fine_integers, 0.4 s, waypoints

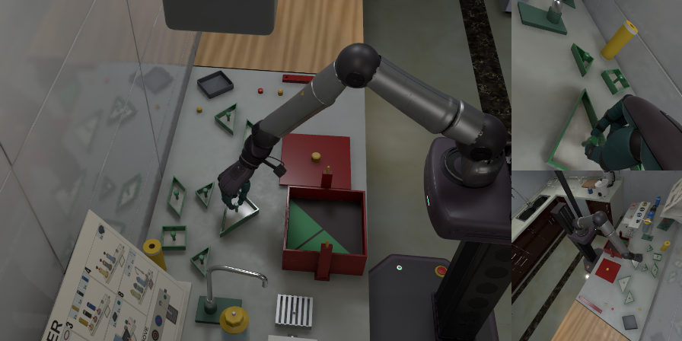R 650 13 37, 0 0 -100, 75 66 0, 2, tips 15 35 125, 16 60 126, 6 44 69, -9 40 61, -21 39 55. Base. Camera 482 1001 1363, 7 -64 -76, -99 -11 0
65013,1345,3702,12929,28629,-64,221,1490,3476,12475,1551,6017,12552,649,4378,6892,-947,3979,6065,-2064,3945,5490,0,0,0

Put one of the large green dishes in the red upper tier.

64099,1683,9032,12922,28634,-68,0,1590,4422,12230,1637,5300,12273,652,4384,6502,-951,3986,5826,-2100,4047,5229,2,-5,0
